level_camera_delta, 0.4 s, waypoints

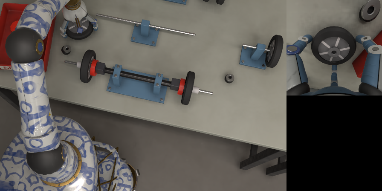R -252 1267 698, -4 100 1, -97 -4 22, 121, tips 0 -69 147, 59 34 146, -59 34 146. Base. Camera 1293, 0 95 30, 100 0 0

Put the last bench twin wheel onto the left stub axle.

R500500500500500500480t500513500i485491500m515491500 B500500500
